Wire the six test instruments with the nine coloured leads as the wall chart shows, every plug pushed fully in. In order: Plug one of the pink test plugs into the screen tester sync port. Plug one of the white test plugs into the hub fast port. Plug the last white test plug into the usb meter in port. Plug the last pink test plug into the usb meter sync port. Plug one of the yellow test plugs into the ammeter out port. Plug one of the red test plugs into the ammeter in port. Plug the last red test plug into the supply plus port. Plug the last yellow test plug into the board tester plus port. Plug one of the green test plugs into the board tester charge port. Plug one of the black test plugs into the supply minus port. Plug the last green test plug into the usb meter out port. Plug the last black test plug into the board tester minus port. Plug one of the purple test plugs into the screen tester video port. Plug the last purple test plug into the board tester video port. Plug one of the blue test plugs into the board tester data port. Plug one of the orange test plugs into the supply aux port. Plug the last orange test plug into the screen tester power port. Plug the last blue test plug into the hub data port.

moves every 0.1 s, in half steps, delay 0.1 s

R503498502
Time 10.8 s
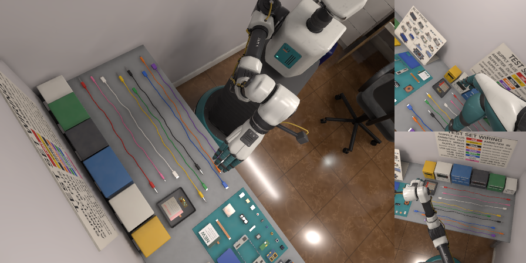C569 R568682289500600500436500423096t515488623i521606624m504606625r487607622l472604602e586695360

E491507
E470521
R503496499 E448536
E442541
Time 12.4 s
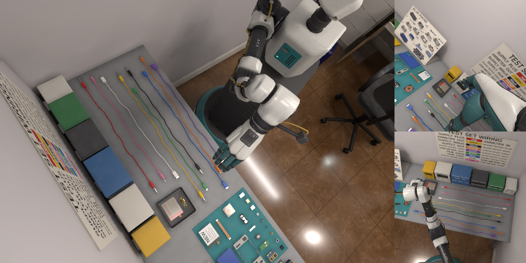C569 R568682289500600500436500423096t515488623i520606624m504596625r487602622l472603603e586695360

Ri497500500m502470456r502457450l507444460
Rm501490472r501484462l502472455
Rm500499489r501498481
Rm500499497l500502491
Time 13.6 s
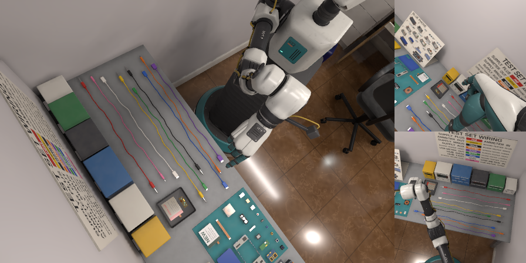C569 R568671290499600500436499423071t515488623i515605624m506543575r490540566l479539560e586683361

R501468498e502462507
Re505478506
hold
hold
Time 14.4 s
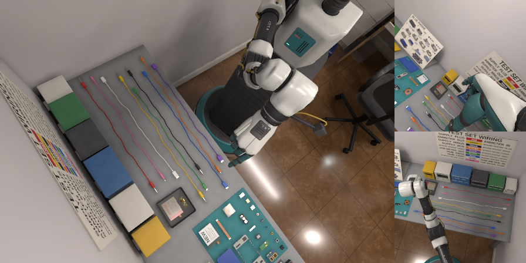C569 R568665289500600500436500423071t515488623i515605624m506543575r490540566l479539560e587675363

B504500502
B511501506
B519502510
B526503513
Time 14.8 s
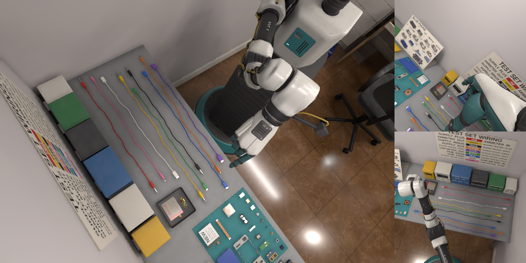C569 R568665288499600500437499423071t515488623i515605624m506543575r490540566l479539560e586675361

B532504515
R500500494 B537504518
B540505520
B542505522
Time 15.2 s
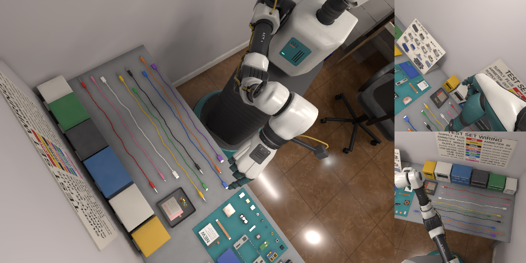C569 R567665272500600500440500420071t515488623i515605624m506543575r490540566l479539560e582675347

B543505522
B544505522
B542505520
B538505519
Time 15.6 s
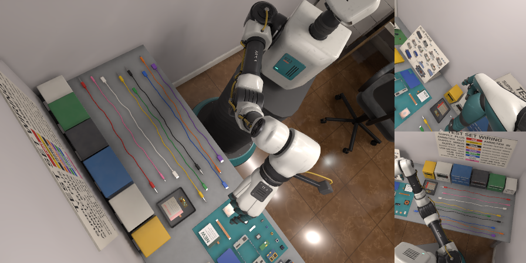C569 R566665251500600500446500416071t515488623i515605624m506543575r490540566l479539560e576675326

B533504517
B528503514
B522502511
B515502508
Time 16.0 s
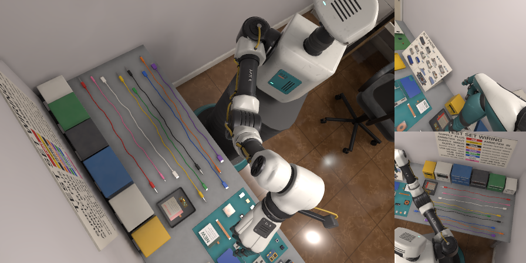C569 R567665234500600500450500413071t515488623i515605624m506543575r490540566l479539560e573676310

hold
hold
hold
hold
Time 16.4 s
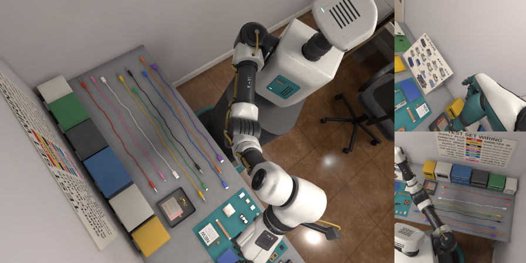C569 R568665229500600500451500413071t515488623i515605624m506543575r490540566l479539560e573676305

hold
hold
hold
hold
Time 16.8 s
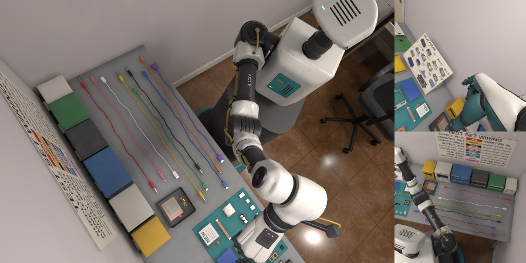C569 R567665230500600500451500413071t515488623i515605624m506543575r490540566l479539560e573675306

hold
hold
hold
hold
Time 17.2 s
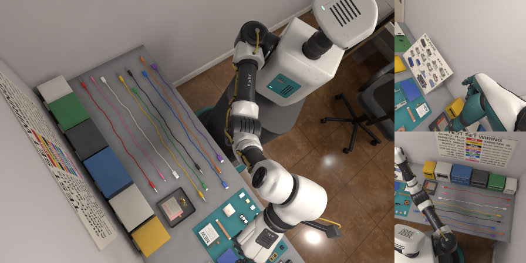C569 R567665230500600500451500413071t515488623i515605624m506543575r490540566l479539560e573675306

hold
R500498500498502499500
R497500501496504500500
R494502499494506499500
R490502497494508499500
R485504494492510498500
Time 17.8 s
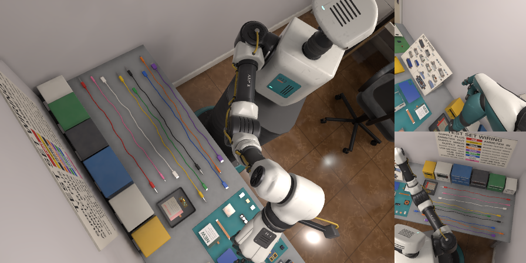C569 R567666229500600497449498414071t515488623i515605624m506543575r490540566l479539560e573677306

R480508494488512496500
R478510495486514497500
R473510495484516496500
R471512496481520497500
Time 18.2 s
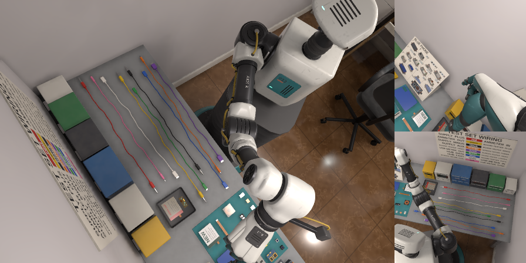C569 R563668228502600490443493418071t515488623i515605624m506543575r490540566l479539560e571681306

R465514497480522496500
R462516498478522495500
R459516501478524495500
R456516506475526496500
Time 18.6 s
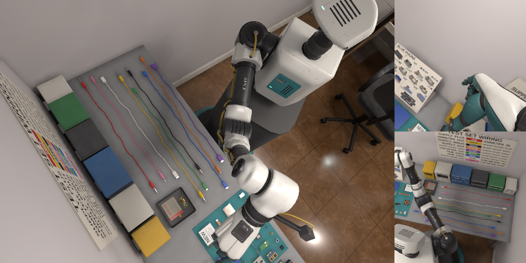C569 R555671226503597476431485429071t515488623i515605624m506543575r490540566l479539560e570689308

R452516508472528497500
R450518514471530496500
R448518520469530495500
R445518527466532495500
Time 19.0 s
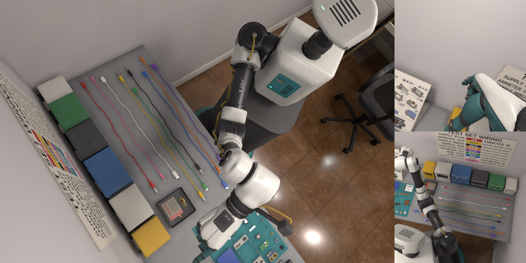C569 R545674227500591459419476447071t515488623i515605624m506543575r490540566l479539560e570700311

R441516534463534496500
R436512543460538499500
R427508552456540501500
R417502562449544507500
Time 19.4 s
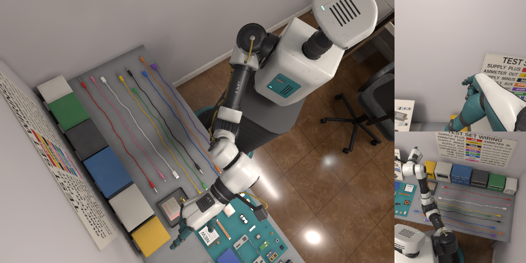C569 R532677233490578438409468474071t515488623i515605624m506543575r490540566l479539560e570713317

R412494571444544511500
R416484575441542516500
R425476580439538520500
R440468582441532525500
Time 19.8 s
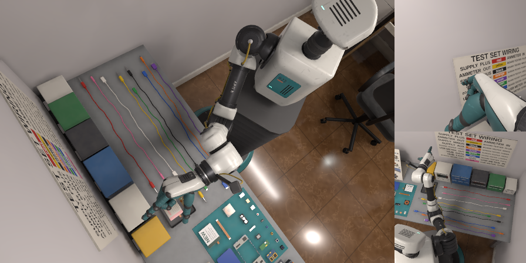C569 R514676245465550420409461515071t515488623i515605624m506543575r490540566l479539560e569727328

R456462586443524531500
R476456587443516538500
R496454588446506541500
R515454585450498543500
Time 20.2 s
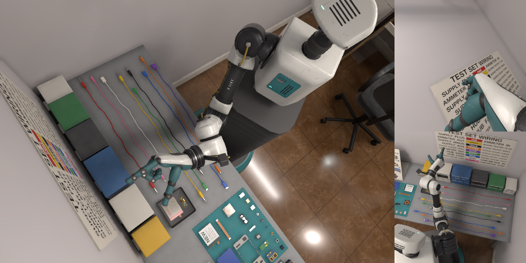C569 R503668262446507416423456546071t515488623i515605624m506543575r490540566l479539560e567738340

R534456580455488546500
R551462570460480549500
R564468559469472549500
R571478545479466548500
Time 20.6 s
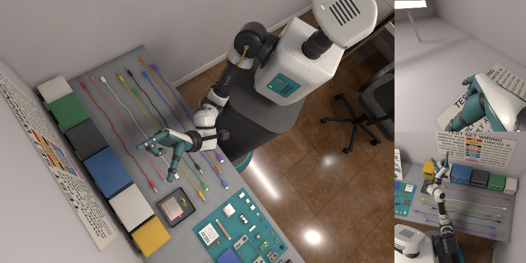C569 R509658278456465417434450556071t515488623i515605624m506543575r490540566l479539560e566747355

R575492529489462546500
R574508510499458545500
R572522498511454540500
R566538488522454535500e477504556
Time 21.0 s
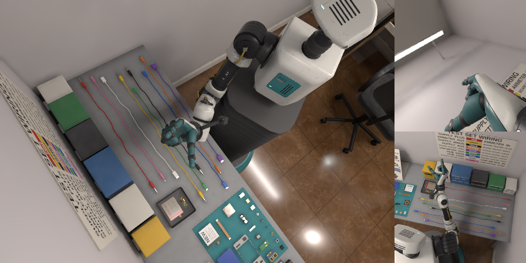C569 R524656285492449415439435545071t515488623i515605624m506543575r490540566l479539560e565751369

R560554482530454529500e479502552
R551568477540454523500e482502547
R545582476548456517500e475498550
R534594479556462510500
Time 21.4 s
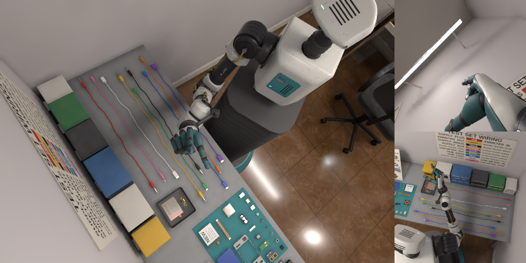C569 R537667281529468410446417512071t515488623i515605624m506543575r490540566l479539560e561752379

R525604486562468504500
R514612491565474496500
R503616499568482491500
R492618507570490488500
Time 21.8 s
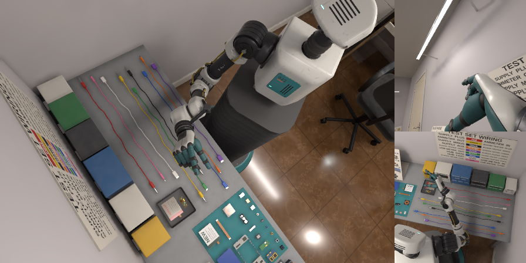C569 R543690278550506414450420466071t515488623i515605624m506543575r490540566l479539560e558751388

R482618517572498484500
R472616526571506481500
R463610535569514480500
R457602543567522481500
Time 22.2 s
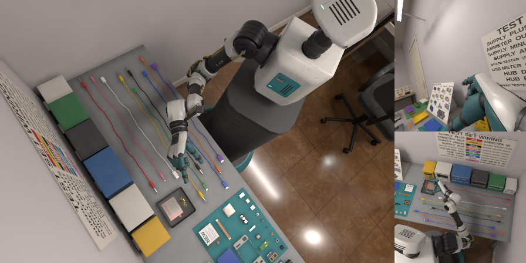C569 R539715282555539427444452432071t515488623i515605624m506543575r490540566l479539560e554749398

R450596550564530482500
R446586558560536482500
R442578562556542485500
R442566566550546486500
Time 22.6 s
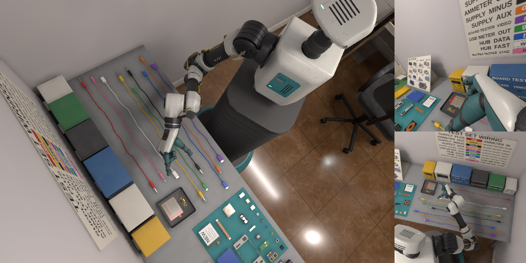C569 R529736292550561439427491432071t515488623i515605624m506543575r490540566l479539560e550746405

R440556570546550491500
R440546574540552492500
R442536574534552496500
R444528574530554498500
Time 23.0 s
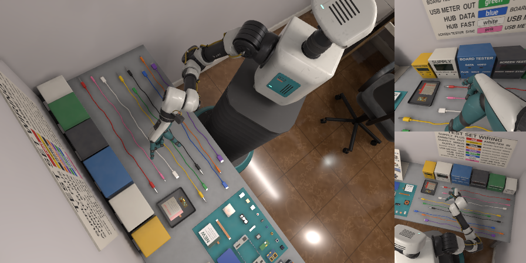C569 R516749306536576446409516461071t515488623i515605624m506543575r490540566l479539560e547743411

R450518573527552501500
R452510572525550504500
R457504568520548506500
R459500564516546509500
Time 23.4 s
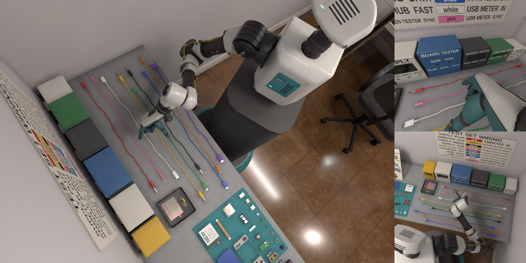C569 R505754322518586452402520499071t515488623i515605624m506543575r490540566l479539560e545740416

R463494560513544509500
R468490555510540510500
R475488550508536511500
R477488547508534511500
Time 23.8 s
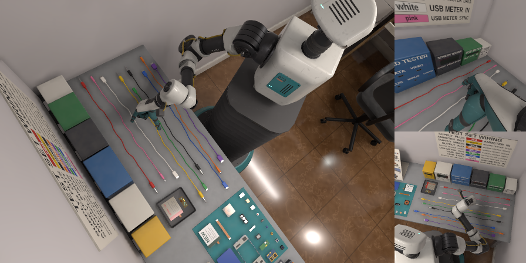C569 R496754335499590457406513531071t515488623i515605624m506543575r490540566l479539560e543737420

R481486540505530512500
R484486534503526511500
R488488530504522509500
R491488525503518506500
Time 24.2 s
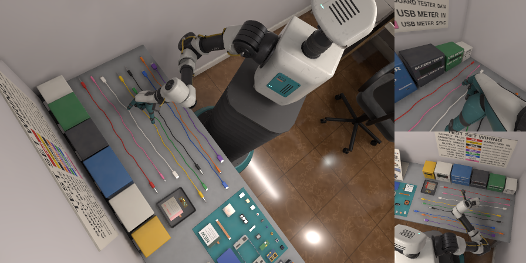C569 R491752344483591462414505550071t515488623i515605624m506543575r490540566l479539560e542736422

R493490517502514505500
R496492512502510505500
R499494506
hold
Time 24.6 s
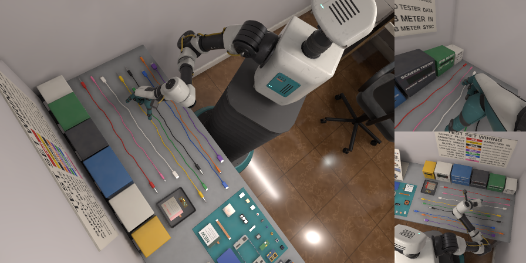C569 R489750349476591466419501559071t515488623i515605624m506543575r490540566l479539560e542735422

hold
hold
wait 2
R503496495500502500500
hold
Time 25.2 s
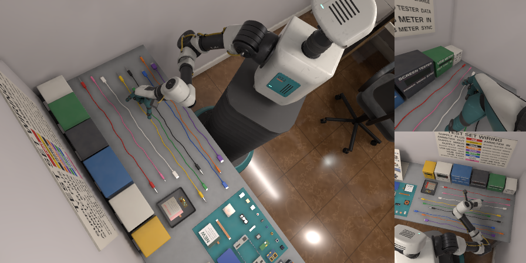C569 R488750349475591466420500560071t515488623i515605624m506543575r490540566l479539560e542735423

hold
R504498497
hold
hold
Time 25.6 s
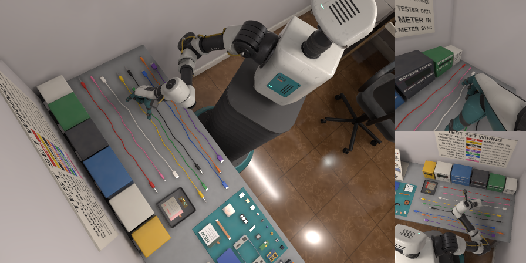C569 R489750349475591466420500560071t515488623i515605624m506543575r490540566l479539560e543736421

R480504516500514500500t500506501i500489501
R455512537500530500500t500512501i500484500
R440516552502538501500t500514501i500485496
R440516552500540500500t500511497i500486485
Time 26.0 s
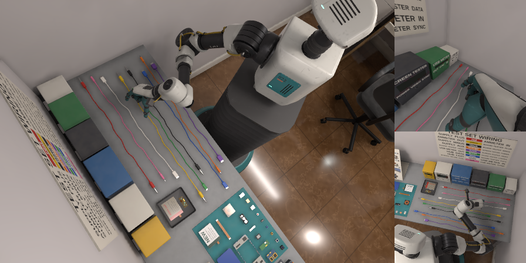C569 R484751353472591469426500568059t515494624i515594625m506543575r490540566l479539560e537730425

R441516550500540500500t500510492i501488484
R440516549500542500500t500513483i501490488
R440516549502540501500i501490496
R440516552502540501500t501511490i501489499
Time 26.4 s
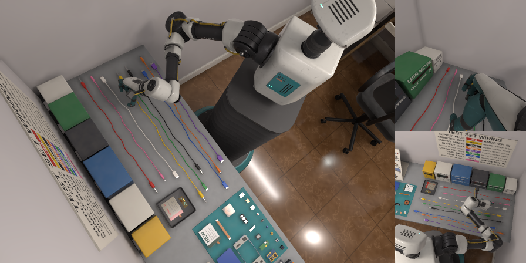C569 R472755364464591478448501585034t516511616i516577608m506543575r490540566l479539560e527716429

R440516552500540500500t501510497i500495500
R440516552500540500500t501510499i500496500
R439516551499540502500t500500499i500498499m500500499l500500499
R438516553502540501500t500503498i501492497m500500497r500501498l500500498
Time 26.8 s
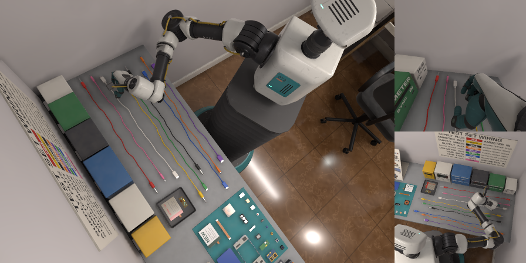C569 R459759375459591488473500596017t517524607i517568608m506543574r490540566l479539560e523714426

R439518551502540501500t500501500i500499500m500501500r500501500l501500500
R440522552502540501500t501503500m500500501r500500501
R440530552499540502500i500501501l500500501
R443536551499538502500t501506498i501493498m500500498r500500498l500500498
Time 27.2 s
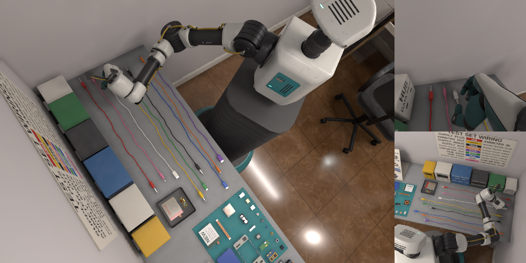C569 R446763386458591500501500600013t517526606i518565607m506544573r490540566l479539559e523720417

R452540542502532501500t500502500i500501500m500500501r501500500l500499500
R465536531502524501500m500500501r500500501l500500501
R483520516502514501500r500500501l500500501
Rt500499501
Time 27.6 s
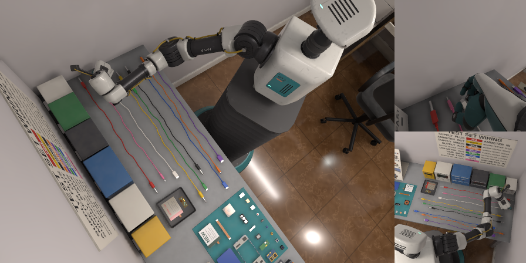C569 R436771395459591510523500597010t518529606i518565607m506543574r491540566l479539559e521725402

hold
R504496502
hold
hold
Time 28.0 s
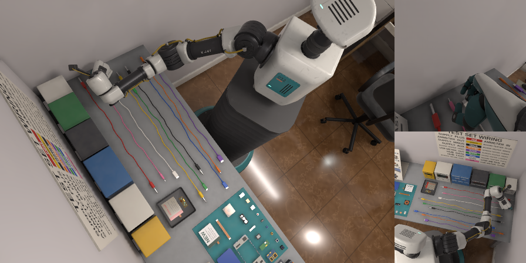C569 R435772396459591511526500597011t517528606i518566607m506543574r490540566l479539560e521725400

R503496499
hold
hold
R504494502
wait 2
